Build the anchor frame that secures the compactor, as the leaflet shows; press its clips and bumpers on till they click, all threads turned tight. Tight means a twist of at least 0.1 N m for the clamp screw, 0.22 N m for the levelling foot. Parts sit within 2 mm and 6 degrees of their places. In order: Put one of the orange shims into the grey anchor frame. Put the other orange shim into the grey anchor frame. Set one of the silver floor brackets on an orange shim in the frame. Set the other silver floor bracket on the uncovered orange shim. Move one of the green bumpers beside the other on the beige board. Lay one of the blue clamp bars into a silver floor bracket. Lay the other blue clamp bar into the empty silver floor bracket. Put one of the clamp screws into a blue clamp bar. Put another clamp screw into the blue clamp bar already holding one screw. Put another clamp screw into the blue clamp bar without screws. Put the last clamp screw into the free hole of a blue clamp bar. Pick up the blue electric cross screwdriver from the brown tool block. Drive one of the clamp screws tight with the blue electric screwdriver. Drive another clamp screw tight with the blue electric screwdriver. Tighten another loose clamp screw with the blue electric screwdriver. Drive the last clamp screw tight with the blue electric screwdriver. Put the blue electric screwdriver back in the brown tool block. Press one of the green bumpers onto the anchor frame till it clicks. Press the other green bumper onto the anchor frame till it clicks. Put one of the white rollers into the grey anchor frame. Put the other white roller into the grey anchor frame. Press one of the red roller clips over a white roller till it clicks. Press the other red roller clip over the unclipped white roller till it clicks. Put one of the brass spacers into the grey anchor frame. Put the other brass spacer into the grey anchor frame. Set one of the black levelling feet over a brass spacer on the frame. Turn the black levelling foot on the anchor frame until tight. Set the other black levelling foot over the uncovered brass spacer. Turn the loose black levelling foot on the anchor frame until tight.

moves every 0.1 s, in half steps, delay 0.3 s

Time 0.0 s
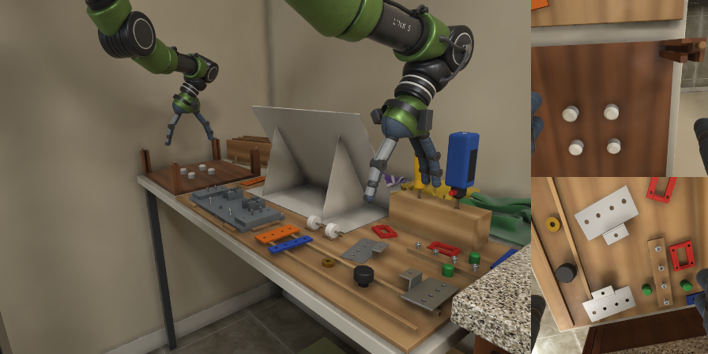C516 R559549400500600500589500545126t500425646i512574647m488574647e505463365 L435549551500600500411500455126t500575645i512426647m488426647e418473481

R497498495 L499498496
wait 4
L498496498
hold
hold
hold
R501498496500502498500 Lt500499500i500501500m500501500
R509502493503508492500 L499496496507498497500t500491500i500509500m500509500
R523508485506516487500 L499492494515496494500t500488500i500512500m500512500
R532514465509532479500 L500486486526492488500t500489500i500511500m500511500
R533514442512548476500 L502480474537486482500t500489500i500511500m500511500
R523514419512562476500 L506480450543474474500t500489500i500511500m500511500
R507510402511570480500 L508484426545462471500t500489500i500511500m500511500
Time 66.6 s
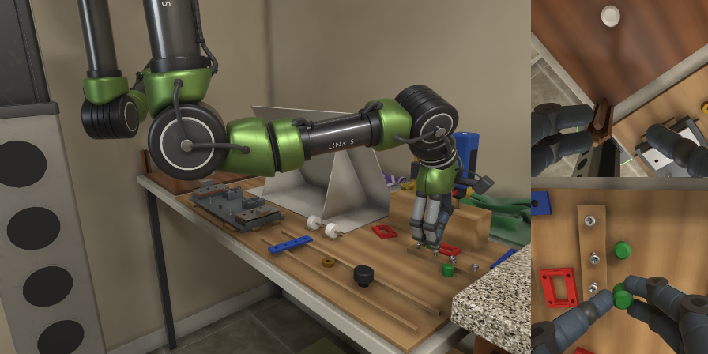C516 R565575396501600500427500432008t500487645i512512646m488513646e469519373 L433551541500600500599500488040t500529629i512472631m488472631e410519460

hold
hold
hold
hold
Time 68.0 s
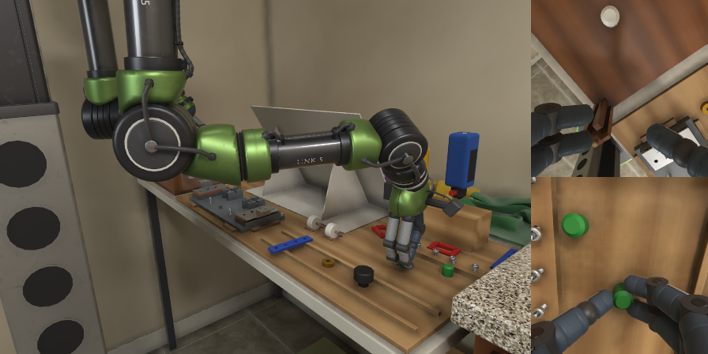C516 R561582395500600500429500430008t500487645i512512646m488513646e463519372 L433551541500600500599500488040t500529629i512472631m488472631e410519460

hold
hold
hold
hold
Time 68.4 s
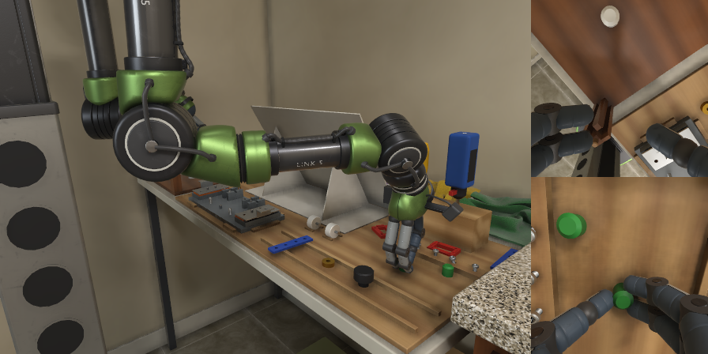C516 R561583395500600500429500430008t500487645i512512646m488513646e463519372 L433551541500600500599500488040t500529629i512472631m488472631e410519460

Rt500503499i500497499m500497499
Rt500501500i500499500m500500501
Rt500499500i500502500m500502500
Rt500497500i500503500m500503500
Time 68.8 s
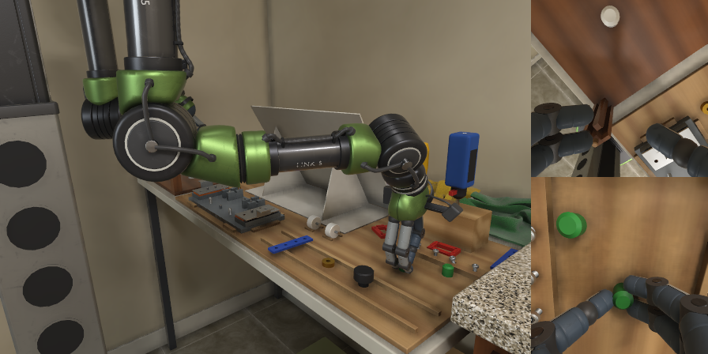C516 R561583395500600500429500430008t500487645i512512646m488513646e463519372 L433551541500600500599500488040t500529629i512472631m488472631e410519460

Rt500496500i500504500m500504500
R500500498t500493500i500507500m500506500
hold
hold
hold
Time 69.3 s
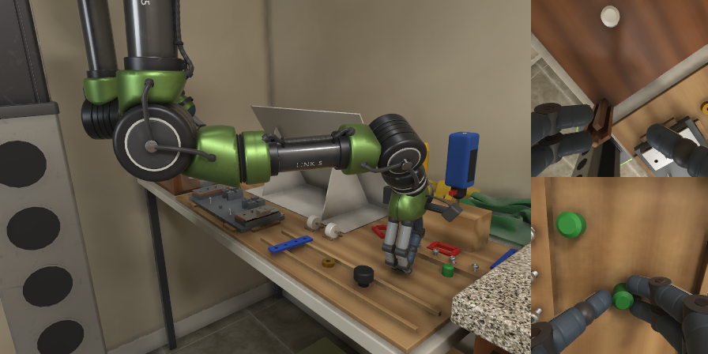C516 R561583395500600500429500430016t500483645i512516647m488517647e463519372 L433551541500600500599500488040t500529629i512472631m488472631e410519460

hold
R498490498
R498472498
R498454498
R498440500
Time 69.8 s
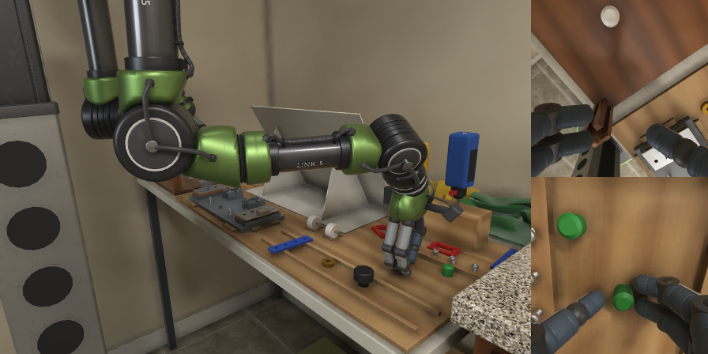C516 R561583395500600500429500430025t500478645i512521646m488521647e463519372 L433551541500600500599500488040t500529629i512472631m488472631e410519460

R498446500
R498464500
R498482498
hold
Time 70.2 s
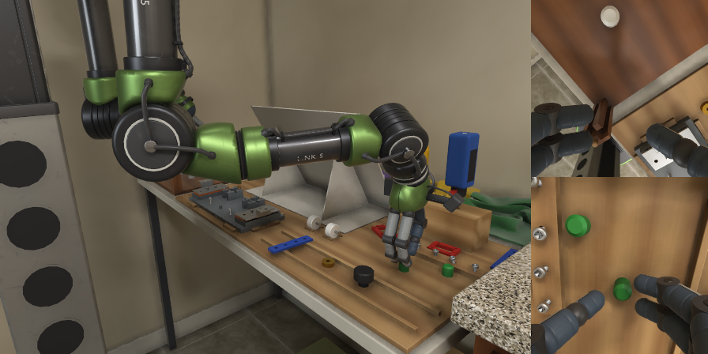C516 R561577395500600500429500430025t500478645i512521646m488521647e463519372 L433551541500600500599500488040t500529629i512472631m488472631e410519460

hold
hold
Rt500499500m500501500
Rt500492503i500508502m500508502
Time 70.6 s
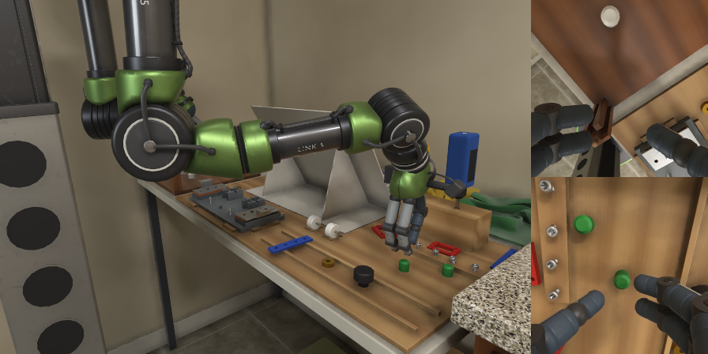C516 R561573395500600500429500430025t500478645i512521646m488521647e463519372 L433551541500600500599500488040t500529629i512472631m488472631e410519460

Rt500475506i500525505m500525505
Rt500462503i500542502m500541502
Rt500457498i500542498m500542498
Rt500469495i500530495m500530495
hold
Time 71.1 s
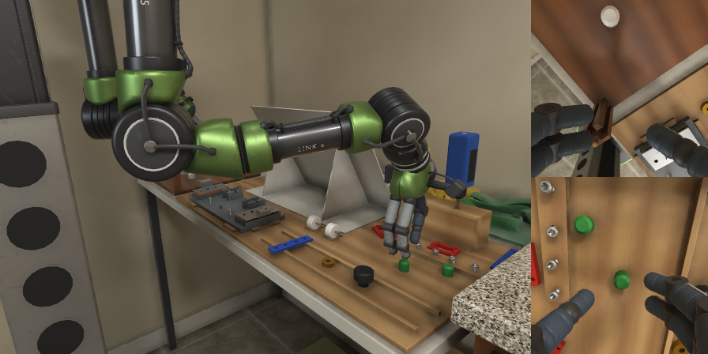C516 R561573395500600500429500430071t500455651i512544651m488544651e463519372 L433551541500600500599500488040t500529629i512472631m488472631e410519460

hold
hold
R519492495496502499500t500504500i500496500m500496500
R542486490490504500500t500510500i500492500m500492500
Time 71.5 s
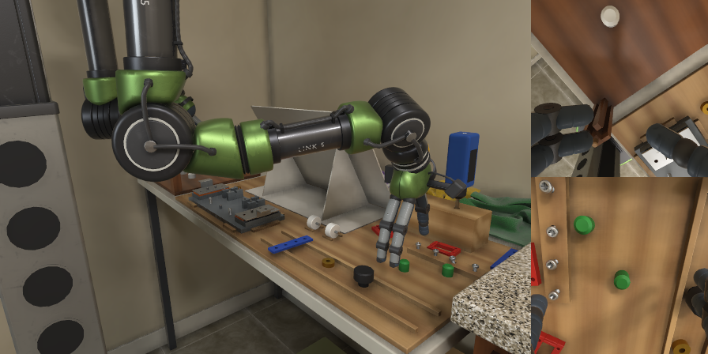C516 R561573395500600500429500430126t500425646i512573647m488573647e463519372 L433551541500600500599500488040t500529629i512472631m488472631e410519460

R580484482480508499500t500503501i500498501m500497501
R609490477472510500500t500500499i500499499m500499499
R632494472466514499500t500503499i500496499m500496499
R642498470464516498500t500503499i500496499m500496499
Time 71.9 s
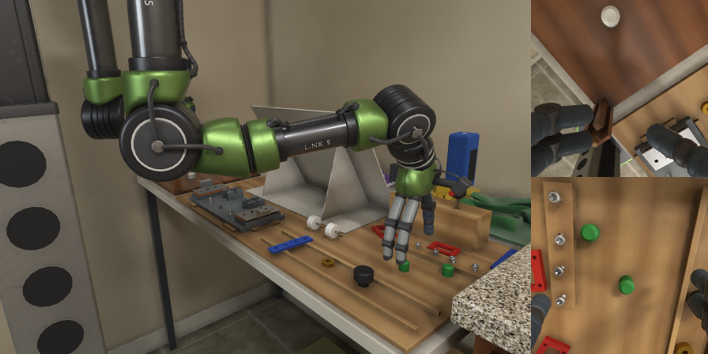C516 R566572394500600496428497431119t500432646i512568647m488567647e468519373 L433551541500600500599500488040t500529629i512472631m488472631e410519460

R640500470464514496500t500504500i500496500m500497500
R630506472466512497500m500497501
R596516479474510496500t500506501i500495501m500494501
R559526487t500501500i500498500m500498500
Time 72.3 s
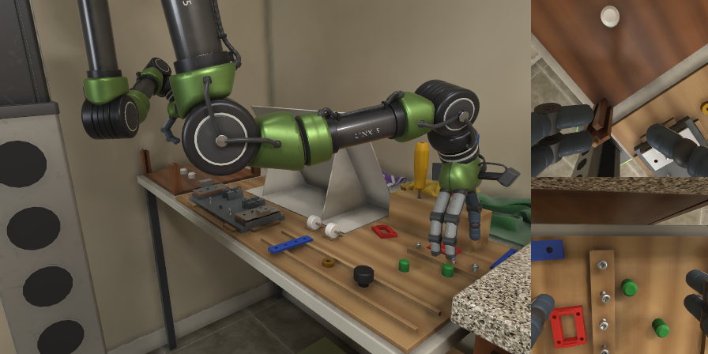C516 R588572389499597477423485439113t500434646i512564646m488564646e489518376 L433551541500600500599500488040t500529629i512472631m488472631e410519460

R525524494i500501500m500502500
hold
hold
hold
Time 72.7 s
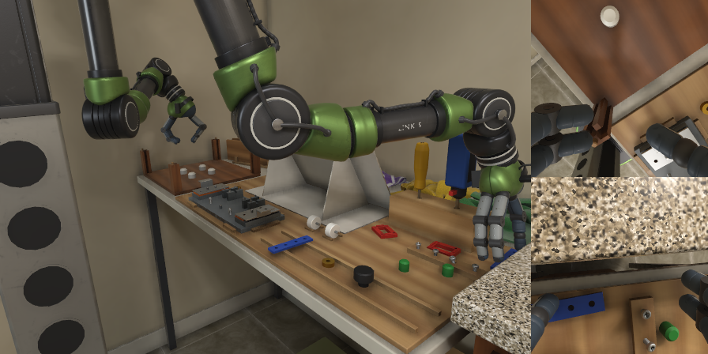C516 R600575387499594467420479444108t500436646i512561647m488561647e502515379 L433551541500600500599500488040t500529629i512472631m488472631e410519460

hold
R498506500
R500512500
R498518498
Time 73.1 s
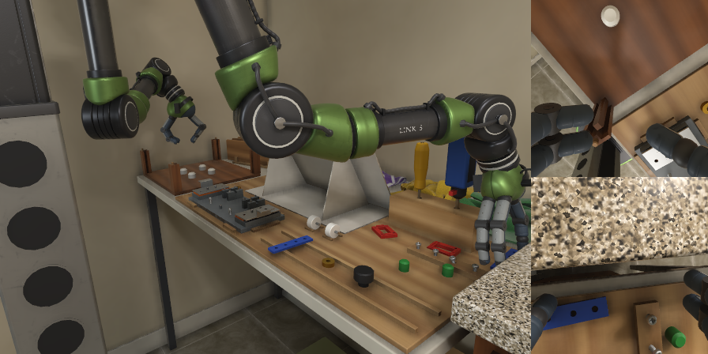C516 R600576387499594466420480444110t500436646i512563647m488563647e502515379 L433551541500600500599500488040t500529629i512472631m488472631e410519460

R498522498
R498522498
R498518500
R500510500498500500500
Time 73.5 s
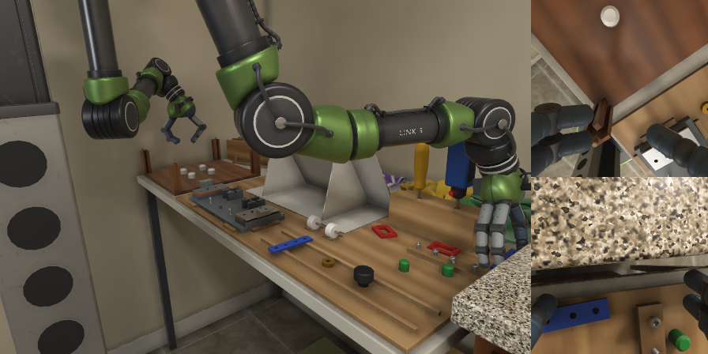C516 R601578387499594466420479444110t500436646i512563647m488563647e502515379 L433551541500600500599500488040t500529629i512472631m488472631e410519460

R498504502
R489502506
R477502515
R468502521
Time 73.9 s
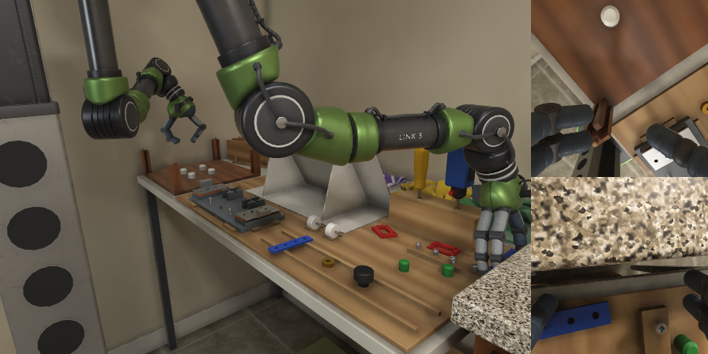C516 R601581387500594466420479444110t500436646i512563647m488563647e502514379 L433551541500600500599500488040t500529629i512472631m488472631e410519460

R464502523
R462502524t500501500
R462502524
R471502518
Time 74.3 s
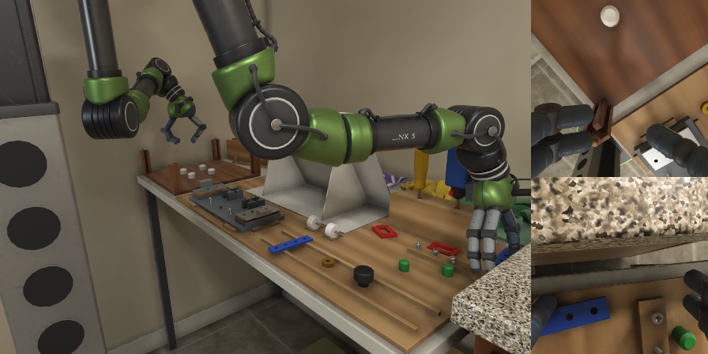C516 R597581389500594466419480445111t500435646i512563647m488563647e499515379 L433551541500600500599500488040t500529629i512472631m488472631e410519460

R482500509
R494496501
R498490498t500501500
R501478496t500502500
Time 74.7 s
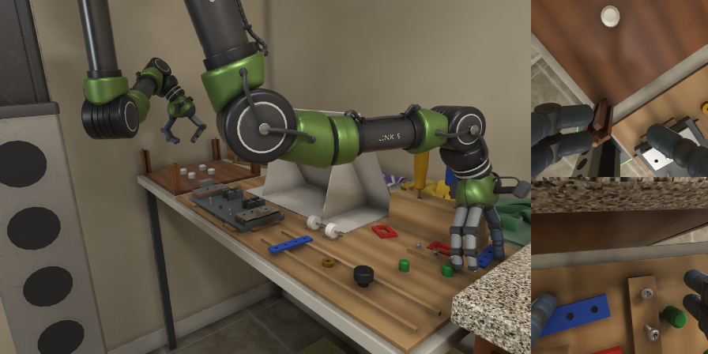C516 R593581392500594466419480444111t500435645i512563647m488563647e496516379 L433551541500600500599500488040t500529629i512472631m488472631e410519460

R500466498t500501500
R498470498
R498480500t500499500
hold
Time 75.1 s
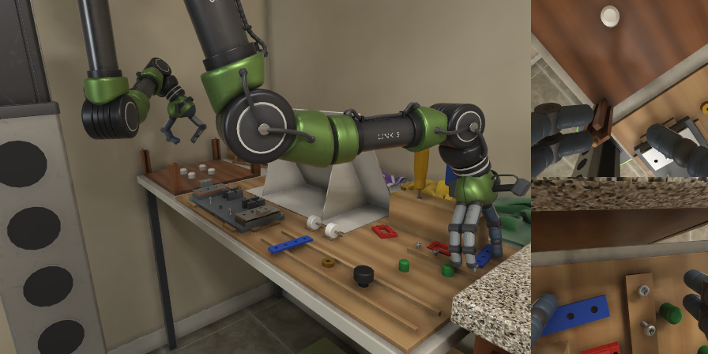C516 R593578392499594466420479444109t500437645i512563647m488563647e496516379 L433551541500600500599500488040t500529629i512472631m488472631e410519460

hold
hold
hold
R498488498502492502500t500509500i500492500m500493500
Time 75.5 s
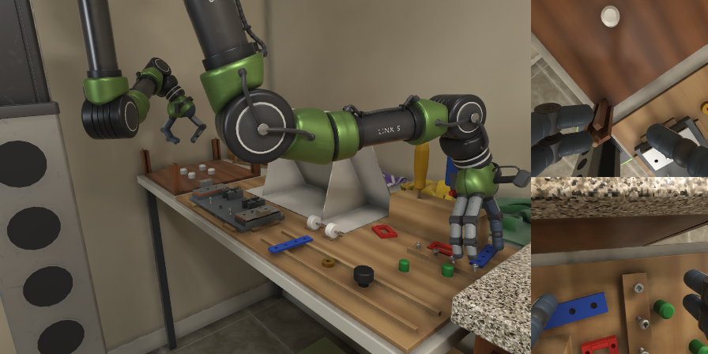C516 R593576392499594466420479444110t500436645i512563647m488563647e496516379 L433551541500600500599500488040t500529629i512472631m488472631e410519460

R498474498502484502500t500512500i500489500m500489500
R498456498501472504500t500512500i500489500m500489500
R494444497501464508500t500512500i500489500m500489500
R489436494502456511500t500512495i500489497m500489498
R482434487504450513500t500512491i500489493m500489494
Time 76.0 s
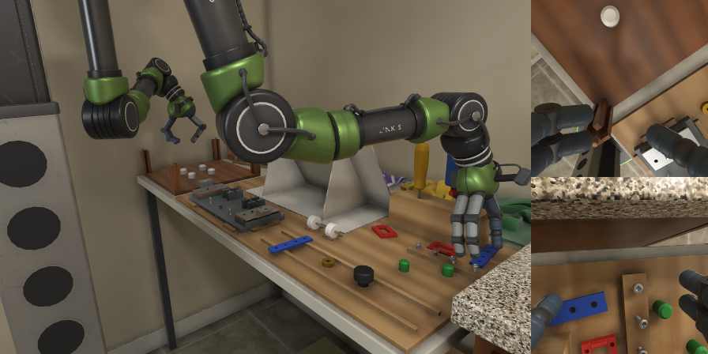C516 R593574392500594466423479441093t500445646i512555647m488555647e495516379 L433551541500600500599500488040t500529629i512472631m488472631e410519460

R471442479504446513500t500513485i500487487m500488488
R460454471506444513500t500512488i500488487m500488486
R453470466506444511500t500511493i500489491m500489490
R450484468508444511500t500510498i500490496m500489495
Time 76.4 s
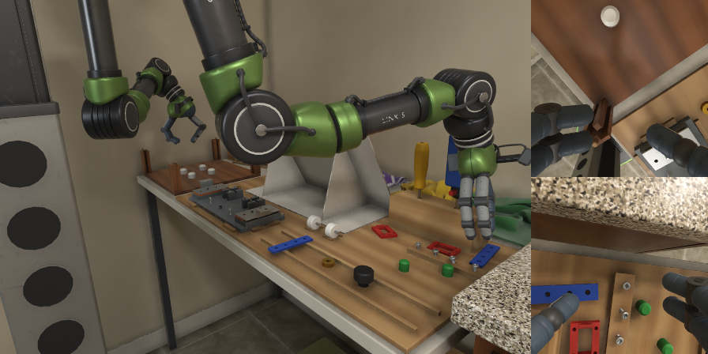C516 R591565391503595467440476424063t500460639i512540642m488541643e495517378 L433551541500600500599500488040t500529629i512472631m488472631e410519460

R468492483508444511500t500506499i500491498m500490498
R493496503508444513500t500506499i500494499m500494499
R519498521508444513500t500505500i500495500m500495500
R535500532510444514500t500501500i500499500m500499500
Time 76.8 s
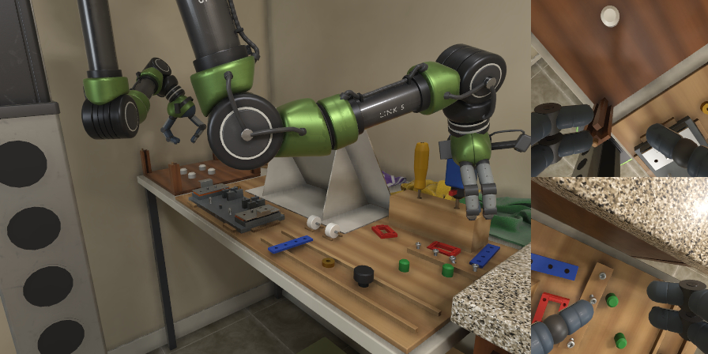C516 R585560386506596472467476409035t500474630i512526631m488527631e491518375 L433551541500600500599500488040t500529629i512472631m488472631e410519460

R545502537512446512500t500503498i500498499m500497499
R547504538514446512500t500501500i500499500m500499500
R545514535514446512500t500503499i500498499m500498499
R541524533514446512500t500504498i500497499m500497499
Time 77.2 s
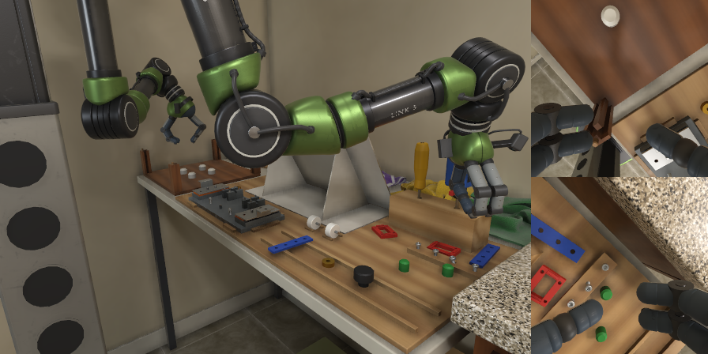C516 R587560390507597479498479402026t500478629i512521630m488521631e500515376 L433551541500600500599500488040t500529629i512472631m488472631e410519460

R534540528517446511500t500500501i500500501m500499500
R525552520519446511500t500501500i500499500m500498500
R514562512519446511500t500498502i500500501m500500501
R507568505519448511500
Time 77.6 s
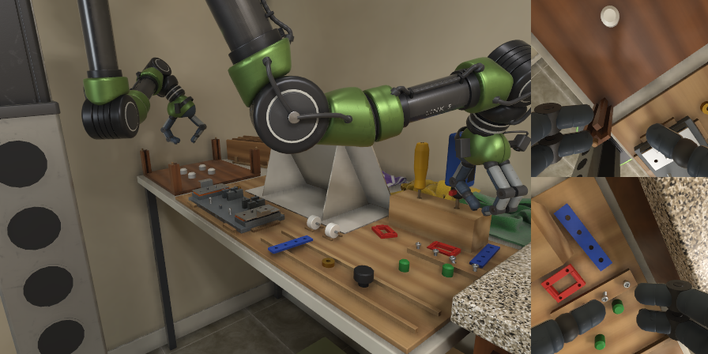C516 R594563396505599488528487405020t500482628i512519629m488519630e512511377 L433551541500600500599500488040t500529629i512472631m488472631e410519460

R502566500517452511500
R500562498515460508500
R498548498511472506500
R498536500
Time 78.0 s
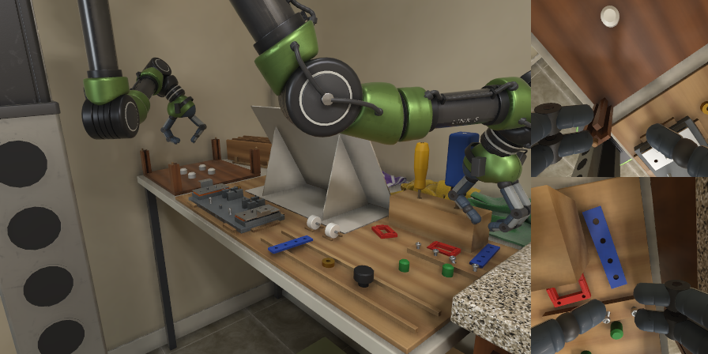C516 R597573398501600498555498417021t500480629i512519630m488519630e522505377 L433551541500600500599500488040t500529629i512472631m488472631e410519460

R496520499
hold
R498502500
hold
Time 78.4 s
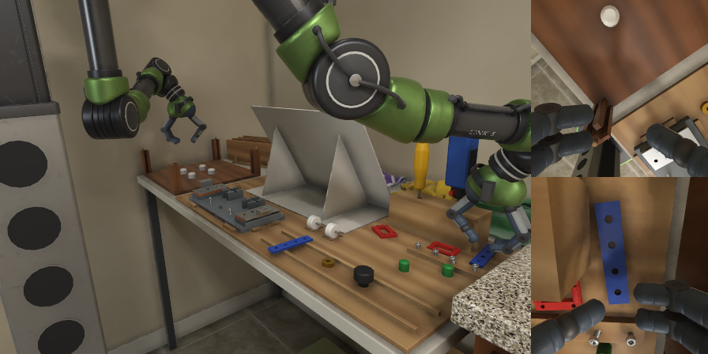C516 R597581398497600504567505426022t500480630i512519631m488519631e528502377 L433551541500600500599500488040t500529629i512472631m488472631e410519460

hold
hold
R496514501496500497500
R496528501494500497500
R494534501494500497500
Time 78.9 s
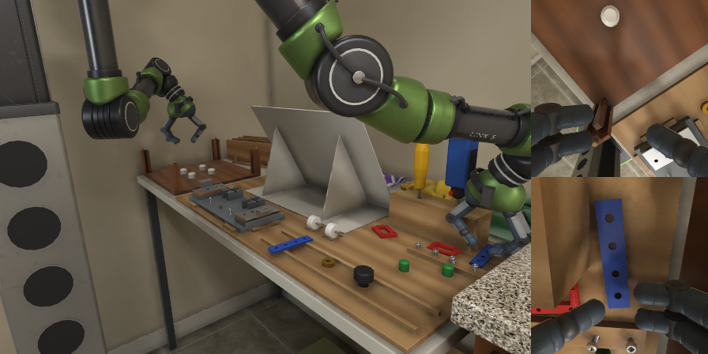C516 R597581398497600504567505426022t500480630i512519631m488519631e528501377 L433551541500600500599500488040t500529629i512472631m488472631e410519460

R498530502
R498518500
hold
hold
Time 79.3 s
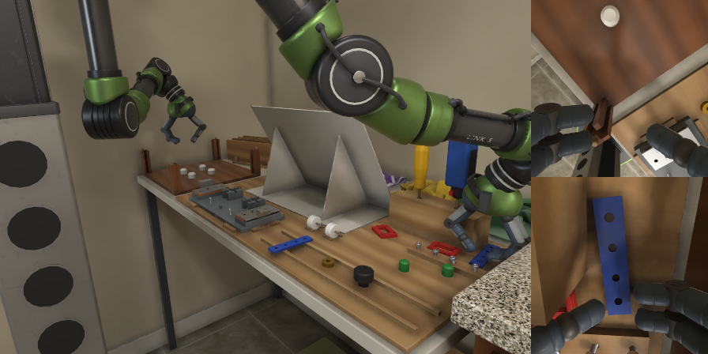C516 R597585398498600502567502426022t500480630i512519631m488519631e529501378 L433551541500600500599500488040t500529629i512472631m488472631e410519460

hold
hold
Rt500505500i500495500m500495500
hold
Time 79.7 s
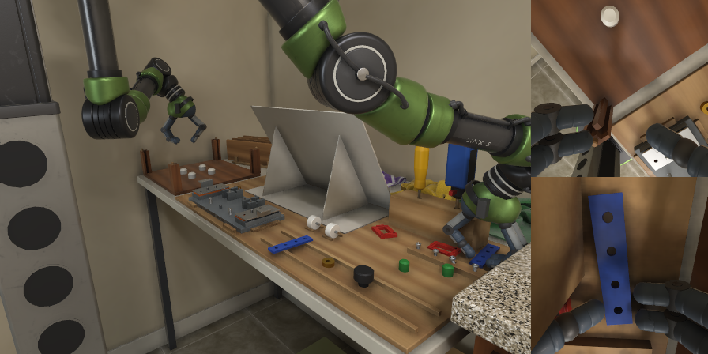C516 R597587398499600502567502426022t500480630i512519631m488519631e529501378 L433551541500600500599500488040t500529629i512472631m488472631e410519460

Rt500505500i500495500m500495500
Rt500505500i500495500m500495500
Rt500505500i500499500m500500499
Rt500501499m500499499
Rt500504497i500496497m500495497
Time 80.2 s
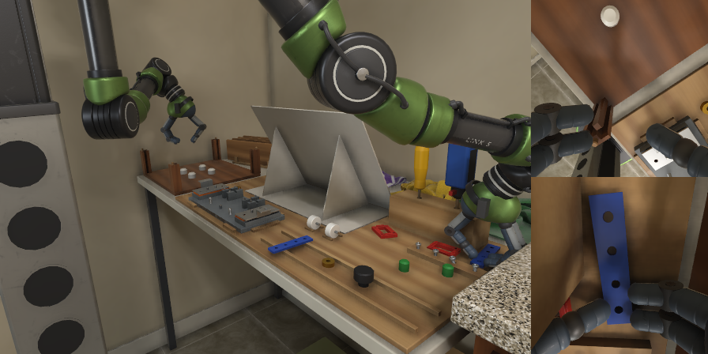C516 R597587398499600502567502426012t500485630i512515631m488515631e529501378 L433551541500600500599500488040t500529629i512472631m488472631e410519460

Rt500508494i500492495m500492496
Rt500511493i500490495m500490495
hold
hold
hold
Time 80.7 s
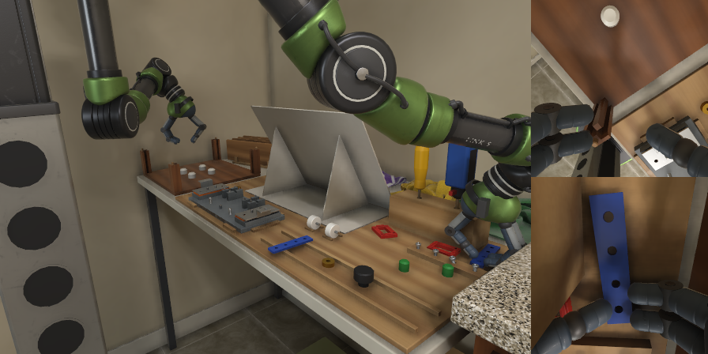C516 R597587398499600502567502426012t500486629i512515631m488515631e529501378 L433551541500600500599500488040t500529629i512472631m488472631e410519460

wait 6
R498472500500500488500
R496444499502500476500
R492412499503500458500
R488394498504500446500
R468386485502500446500
R441386466501500456500
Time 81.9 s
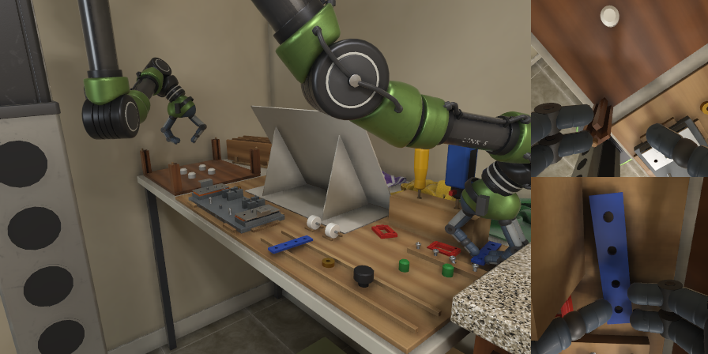C516 R597583398506600502567498426012t500486629i512515631m488515631e520507377 L433551541500600500599500488040t500529629i512472631m488472631e410519460

R410408443499500469500
R383442423495500481500
R364474414494502489500
R353492416493502495500
